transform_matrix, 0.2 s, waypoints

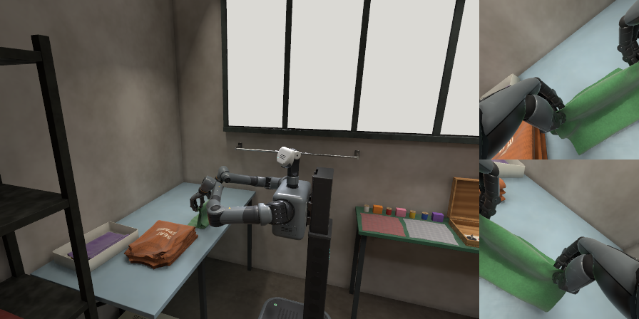R 659 -227 917, -9 6 -99, 100 1 -9, 3, tips 18 40 121, 25 60 124, 6 61 124, -13 56 121. L 658 -36 926, -7 -6 -100, -100 -2 7, 2, tips 18 -41 122, 25 -59 125, 6 -59 124, -13 -54 121. Base. Camera -167 1368 1680, 35 -90 -26, -93 -36 -1
right matrix: -0.006 0.996 -0.089 0.659 0.998 0.012 0.064 -0.227 0.065 -0.088 -0.994 0.917; gripper: 0.003; thumb: 0.018 0.040 0.121; index: 0.025 0.060 0.124; middle: 0.006 0.061 0.124; ring: -0.013 0.056 0.121
left matrix: 0.020 -0.998 -0.067 0.658 -0.998 -0.016 -0.056 -0.036 0.055 0.068 -0.996 0.926; gripper: 0.002; thumb: 0.018 -0.041 0.122; index: 0.025 -0.059 0.125; middle: 0.006 -0.059 0.124; ring: -0.013 -0.054 0.121
base: 0.000 0.000 0.000

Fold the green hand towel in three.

right matrix: -0.008 0.998 -0.067 0.647 0.997 0.012 0.072 -0.227 0.073 -0.066 -0.995 0.922; gripper: 0.000; thumb: 0.019 0.049 0.118; index: 0.024 0.052 0.121; middle: 0.006 0.057 0.122; ring: -0.014 0.056 0.121
left matrix: 0.019 -0.999 -0.049 0.646 -0.999 -0.017 -0.047 -0.036 0.047 0.050 -0.998 0.932; gripper: 0.000; thumb: 0.019 -0.052 0.117; index: 0.024 -0.049 0.121; middle: 0.006 -0.055 0.122
base: 0.000 0.000 0.001
